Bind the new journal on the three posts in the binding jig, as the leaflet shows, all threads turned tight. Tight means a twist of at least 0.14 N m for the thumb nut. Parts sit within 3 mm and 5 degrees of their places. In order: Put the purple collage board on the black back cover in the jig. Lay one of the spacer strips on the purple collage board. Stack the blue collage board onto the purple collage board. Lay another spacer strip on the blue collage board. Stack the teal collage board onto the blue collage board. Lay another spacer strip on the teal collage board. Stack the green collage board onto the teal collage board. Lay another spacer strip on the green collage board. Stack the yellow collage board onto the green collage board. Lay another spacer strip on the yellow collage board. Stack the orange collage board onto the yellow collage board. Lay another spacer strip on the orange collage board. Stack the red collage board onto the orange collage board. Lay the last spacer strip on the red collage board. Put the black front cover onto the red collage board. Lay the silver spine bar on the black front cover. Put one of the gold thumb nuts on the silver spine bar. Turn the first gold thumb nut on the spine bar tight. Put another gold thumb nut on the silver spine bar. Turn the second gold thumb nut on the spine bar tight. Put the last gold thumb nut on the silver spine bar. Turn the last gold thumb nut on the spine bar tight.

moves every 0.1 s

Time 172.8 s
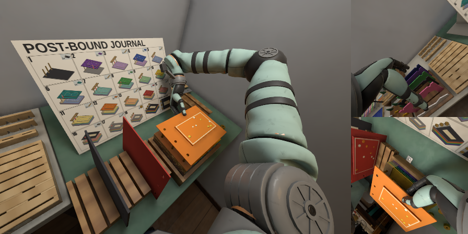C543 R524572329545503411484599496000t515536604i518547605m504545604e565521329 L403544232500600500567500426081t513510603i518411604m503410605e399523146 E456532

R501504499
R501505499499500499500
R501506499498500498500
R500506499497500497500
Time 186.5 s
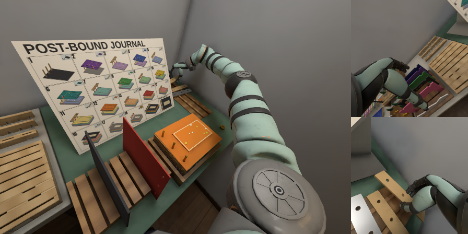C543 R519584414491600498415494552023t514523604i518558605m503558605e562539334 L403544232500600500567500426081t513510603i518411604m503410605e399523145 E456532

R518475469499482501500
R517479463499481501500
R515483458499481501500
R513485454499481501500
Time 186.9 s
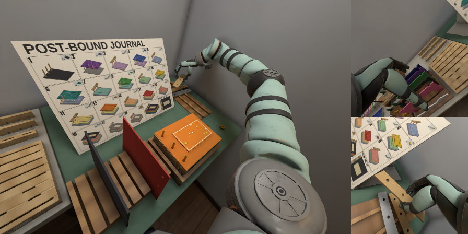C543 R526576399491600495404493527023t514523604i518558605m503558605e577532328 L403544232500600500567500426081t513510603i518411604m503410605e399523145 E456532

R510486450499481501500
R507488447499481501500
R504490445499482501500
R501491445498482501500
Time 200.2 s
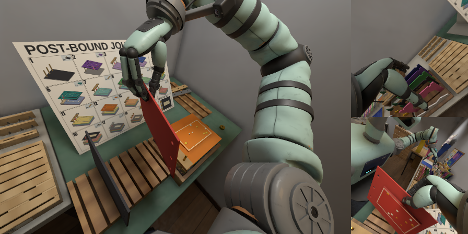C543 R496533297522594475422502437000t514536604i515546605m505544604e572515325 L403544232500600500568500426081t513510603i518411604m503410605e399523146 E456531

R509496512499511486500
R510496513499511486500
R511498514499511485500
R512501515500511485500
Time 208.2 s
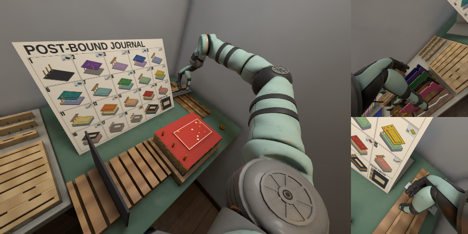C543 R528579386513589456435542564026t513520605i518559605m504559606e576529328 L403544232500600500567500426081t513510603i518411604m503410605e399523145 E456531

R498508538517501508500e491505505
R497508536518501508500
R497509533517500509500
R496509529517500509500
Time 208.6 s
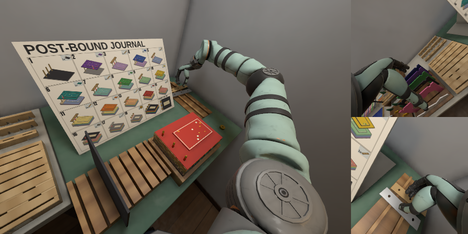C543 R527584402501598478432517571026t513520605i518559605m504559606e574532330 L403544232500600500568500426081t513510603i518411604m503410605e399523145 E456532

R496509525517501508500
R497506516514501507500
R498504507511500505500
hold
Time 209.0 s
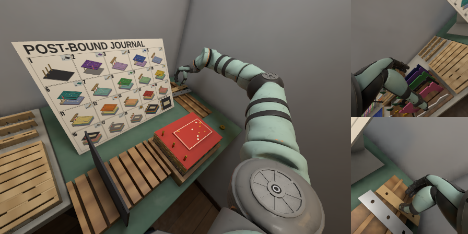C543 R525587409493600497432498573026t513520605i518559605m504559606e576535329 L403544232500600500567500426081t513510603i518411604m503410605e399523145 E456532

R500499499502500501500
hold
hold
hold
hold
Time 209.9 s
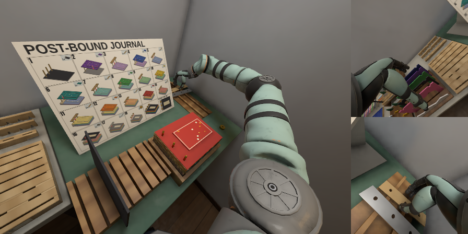C543 R525594409492600497432497573026t513520605i518559605m504559606e576537330 L403544232500600500568500426081t513510603i518411604m503410605e399523145 E456532

R500511499
R500507498
R500503498
hold
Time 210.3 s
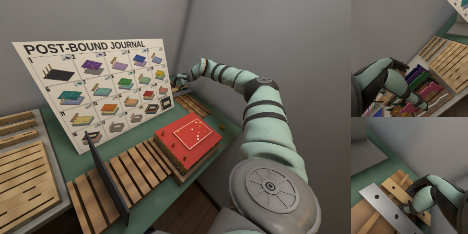C543 R525597409492600497432497573027t513520605i518559605m504559606e576539330 L403544232500600500568500426081t513510603i518411604m503410605e399523146 E456532

hold
hold
Rt500501500i500494500m500494500
hold
Rt500502500i500499500m500499500
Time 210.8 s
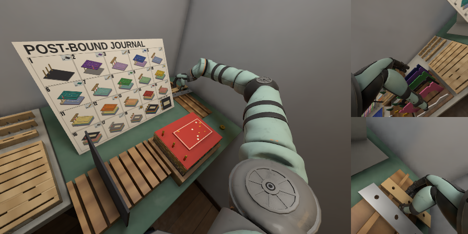C543 R525597409492600497432497573025t513518605i518556606m504556606e576539330 L403544232500600500568500426081t513510603i518411604m503410605e399523146 E456532

Rt501511498i500497499m500499499
Rt501519495i500493497m500497498
Rt502522493i499489496m500494497
Rt501520494i499488496
Rt501514497i499490498m500494498
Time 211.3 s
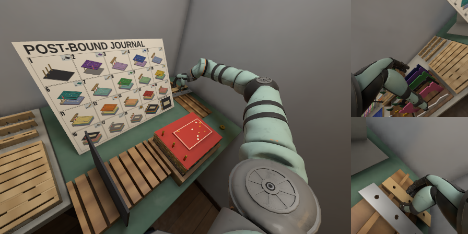C543 R525597409492600497432497573023t513522604i517557605m504557605e576539330 L403544232500600500568500426081t513510603i518411604m503410605e399523145 E456532

hold
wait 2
Rt502514496
Ri500491497
hold
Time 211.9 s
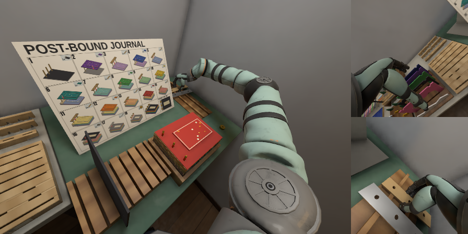C543 R525597409492600497432497573023t513521605i517557606m504557605e576539330 L403544232500600500568500426081t513510603i518411604m503410605e399523145 E456532

Rt501515496
Rt500515496
hold
hold
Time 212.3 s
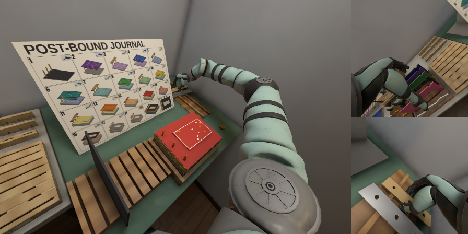C543 R525597409492600497432497573023t513521605i517557605m504557605e576539330 L403544232500600500568500426081t513510603i518411604m503410605e399523145 E456532

hold
hold
R502489496500499500500
R505479491500498500500
R508476480501492501500
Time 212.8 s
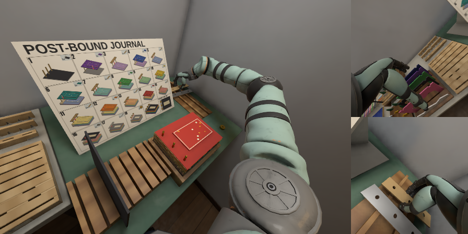C543 R526593408492600497431497572023t513521605i517557605m504557605e578536329 L403544232500600500567500426081t513510603i518411604m503410605e399523145 E456532

R511478470500486501500
R512480463500483501500
R511480459500482501500
R509480456499481501500
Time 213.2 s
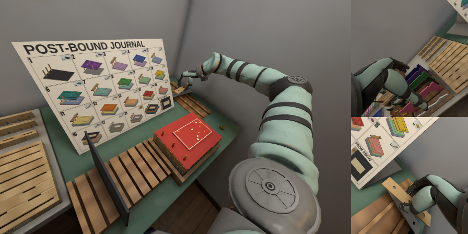C543 R530585393492600497416495554023t513521605i517557605m504557605e590530321 L403544232500600500568500426081t513510603i518411604m503410605e399523146 E456532

R508481454498481501500
R506481452499482501500
R504482451499482501500
R502483450499481501500
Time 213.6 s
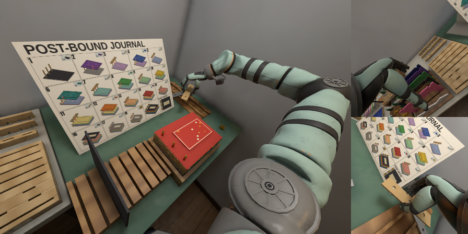C543 R533577373492600495405494529023t513521605i517557605m504557605e599524310 L403544232500600500568500426081t513510603i518411604m503410605e399523146 E456532

R500484450499481501500e514495481
R498485449498482501500e513498483
R496487449498482501500
R495488449499481502500
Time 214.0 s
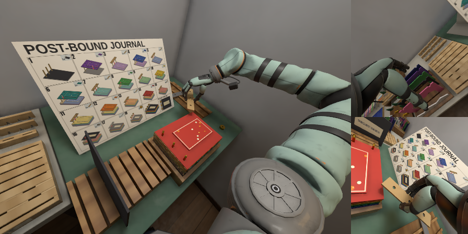C543 R532572351493599493400493503023t513521605i517557605m504557605e605521301 L403544232500600500568500426081t513510603i518411604m503410605e399523146 E456531

R493489449499481502500
R490490449499482501500
R489491449499482501500
R488492450499481501500
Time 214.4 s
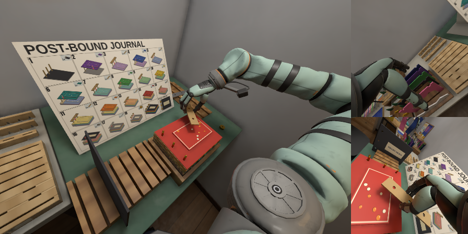C543 R528568329494599491403492476023t513521605i517557605m504557605e608520295 L403544232500600500568500426081t513510603i518411604m503410605e399523146 E456532

R486494451499481501500e500504503
R485495453499482501500e497505508
R484496456499482501500e494504513
R484498460499482501500
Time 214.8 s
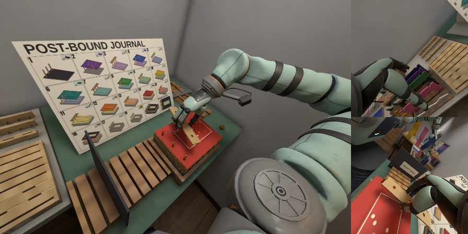C543 R521566309496599490414491451023t513521605i517557605m504557605e608521297 L403544232500600500568500426081t513510603i518411604m503410605e399523146 E456532

R486499465499483501500
R490500475499487501500
R493500485499491501500
R497499493499495501500
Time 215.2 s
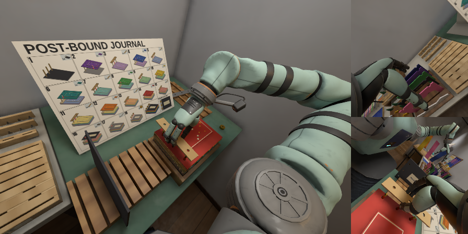C543 R517567298497599488425490435023t513521605i517557605m504557605e604522303 L403544232500600500568500426081t513510603i518411604m503410605e399523146 E456532

hold
hold
R501499499
R501501500
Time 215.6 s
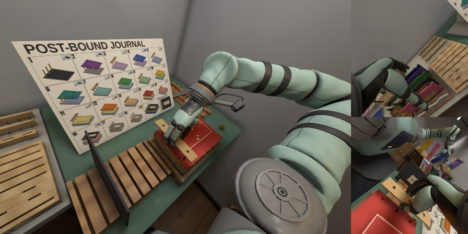C543 R516567298497599488426489433023t513521605i517557605m504557605e604522304 L403544232500600500568500426081t513510603i518411604m503410605e399523146 E456532

R502503501
R502504501500499500500
R503504501
R503503501501499501500
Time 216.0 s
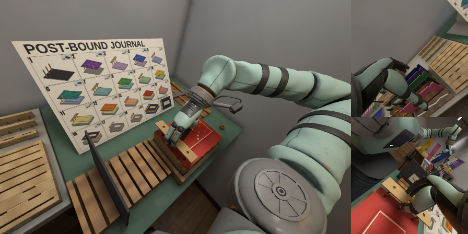C543 R517569298497599487427489433023t513521605i517557605m504557605e604522304 L403544232500600500568500426081t513510603i518411604m503410605e399523146 E456532

R502503501
R502504500
R501504499
R500504499
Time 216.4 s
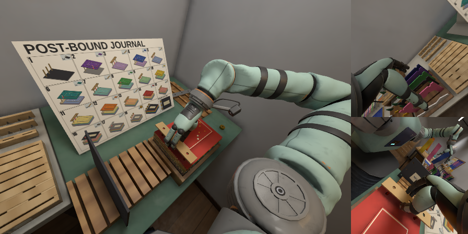C543 R517571299496599488427489432023t513521605i517557605m504557605e604521303 L403544232500600500568500426081t513510603i518411604m503410605e399523146 E456532

R500503499
R501502500
R501502500
R501502499
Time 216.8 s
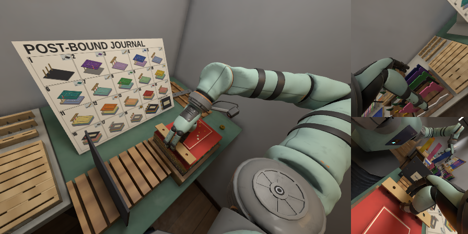C543 R517573299496599488427489432023t513521605i517557605m504557605e604521303 L403544232500600500568500426081t513510603i518411604m503410605e399523146 E456532

R500502499
R500502499
R501502499
R501502499
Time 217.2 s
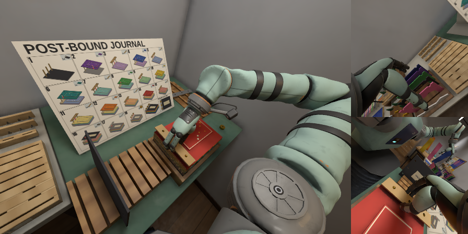C543 R517575299496599488427489432023t513521605i517557605m504557605e604521304 L403544232500600500568500426081t513510603i518411604m503410605e399523146 E456532

R501502499
R501502499
R500502499
R500501499
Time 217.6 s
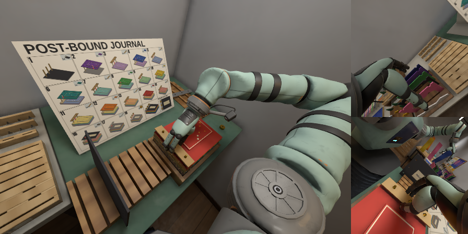C543 R517576299496599488427489432023t513521605i517557605m504557605e603522304 L403544232500600500568500426081t513510603i518411604m503410605e399523146 E456532

R501500499
hold
hold
Rt501510498i500494499m500496499
Rt500503500i500498500m500499500
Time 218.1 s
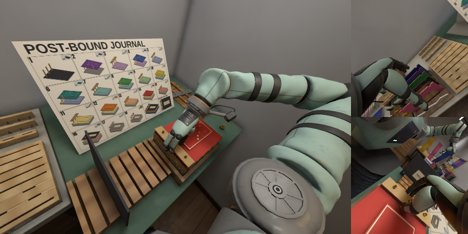C543 R517576299496599488427489432023t513521605i517557605m503557605e603522304 L403544232500600500568500426081t513510603i518411604m503410605e399523146 E456532

Rt500499500i500501500m500501500
Rt500499500i500501500m500501500
Rt500498500i500502500m500502500
Rt500498500i500502500m500503500
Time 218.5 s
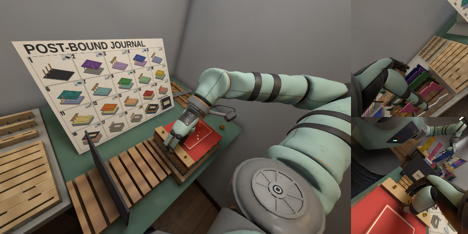C543 R517576299496599488427489432027t513519605i518559605m503559606e603522304 L403544232500600500568500426081t513510603i518411604m503410605e399523146 E456532

Rt500497500i500503500
Ri500501500
Rt500497500
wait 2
R501496500
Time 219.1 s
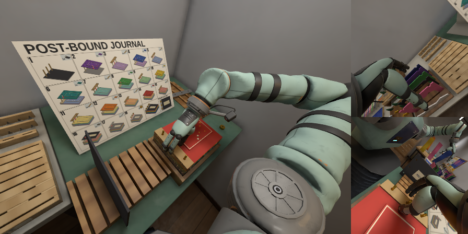C543 R517576299496599488427489432031t513517605i518561605m503561606e603522304 L403544232500600500568500426081t513510603i518411604m503410605e399523146 E456532

R501492500
R500485499
R500480499t500501500
R501486499
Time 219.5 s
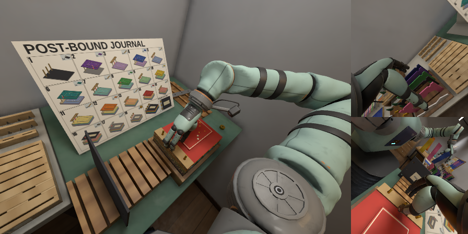C543 R517571299496599488427489432032t512516605i518560605m503561606e604521303 L403544232500600500568500426081t513510603i518411604m503410605e399523146 E456532

hold
Ri500501500
hold
hold
Re500508505
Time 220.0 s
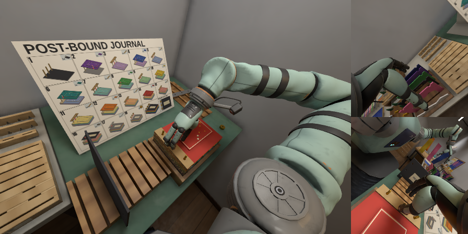C543 R518570299496599488427489432032t513517605i518561606m503561606e604521303 L403544232500600500568500426081t513510603i518411604m503410605e399523146 E456532

Re500513507
Re499513507
hold
Re498509505
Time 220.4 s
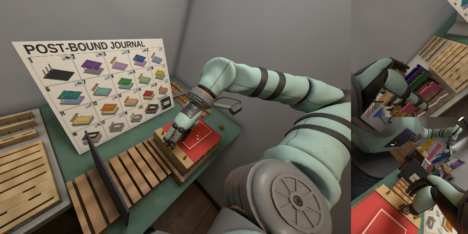C543 R517570299496599488427489432032t513517605i518561606m503561606e605526305 L403544232500600500568500426081t513510603i518411604m503410605e399523146 E456532

Re499511505
Re499512505
hold
Re498504503
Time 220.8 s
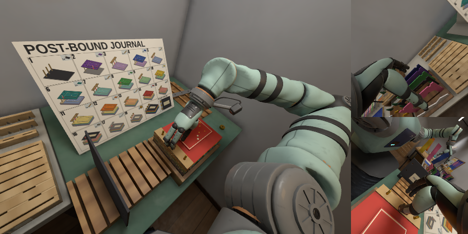C543 R517570299496599488427489432032t513517605i518561606m503561606e605531306 L403544232500600500568500426081t513510603i518411604m503410605e399523146 E456532

hold
hold
hold
R489484496499499498500t500506500i500494500m500494500
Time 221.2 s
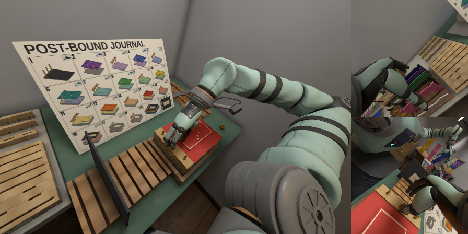C543 R517570299496599488427489432032t513517605i518561606m503561606e605531306 L403544232500600500568500426081t513510603i518411604m503410605e399523146 E456532

R476470492498499496500
R465467487498499495500t500506500i500494500m500494500
R460470483497499496500t500504499i500497499m500498499
R456476479497498497500t501509497i500494498m500497498
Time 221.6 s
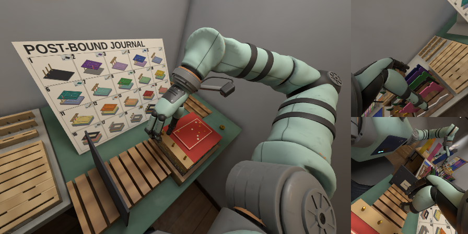C543 R504557294504599485428492431019t513523605i518555605m503555606e590521318 L403544232500600500568500426081t513510603i518411604m503410605e399523146 E456532

R455483477497499497500t500502499i500498499m500498499e445470519
R454491475497499497500t500507498i500495499m500496499
R455498474497499497500t501511497i500492498m500495499
R463505477497499497500t501514495i500491497m500495498
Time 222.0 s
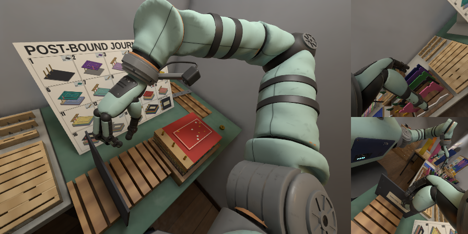C543 R484554284511598482429494429006t513531602i518549604m503551604e565510325 L403544232500600500568500426081t513510603i518411604m503410605e399523146 E456531

R474509482497500498500t499493502i500505501m500503501
R487506490i500508503
R497501496499500501500
Ri500503501
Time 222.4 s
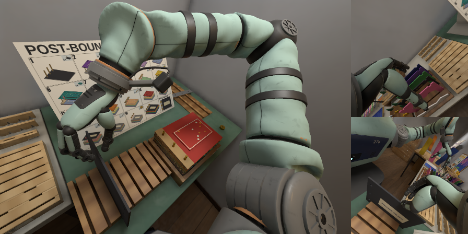C543 R477556279513597479430494429014t512526604i518553605m503553605e556508326 L403544232500600500568500426081t513510603i518411604m503410605e399523146 E456532

hold
R501499500
hold
R501499500
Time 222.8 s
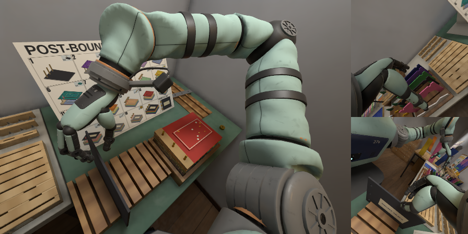C543 R477556279513597479430494429017t512524604i518554605m503554605e556509326 L403544232500600500568500426081t513510603i518411604m503410605e399523146 E456532

hold
R502499500
hold
R501498500
hold
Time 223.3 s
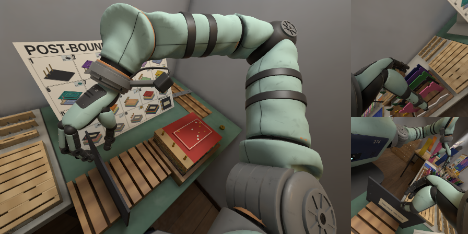C543 R477556280513597479430494429017t512524604i518554605m503554605e556509326 L403544232500600500568500426081t513510603i518411604m503410605e399523146 E456532

R501502499
R501508499
R501512499
R501513499
